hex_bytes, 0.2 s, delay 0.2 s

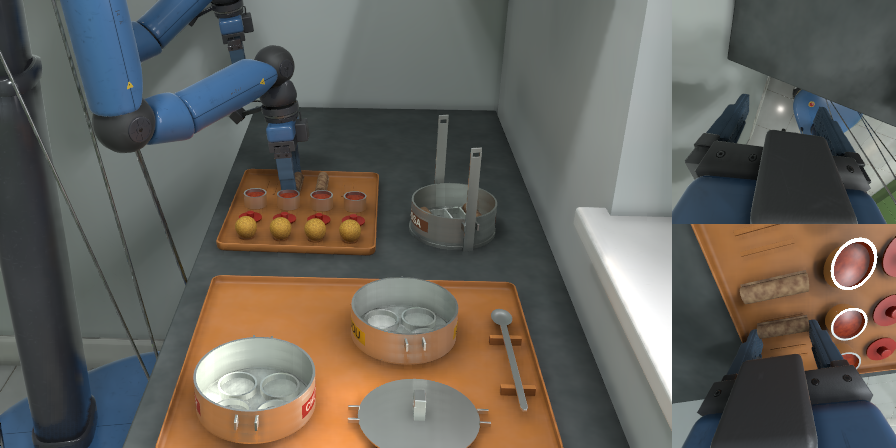R -85 648 1470, 12 99 -1, -8 0 -100, 68. L -214 527 1819, 13 99 11, 14 9 -99, 94. Base. Camera 1494, 0 45 89, 100 0 0

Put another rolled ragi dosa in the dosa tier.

8E787E6BF8088007BC530800800800800800800000800800800
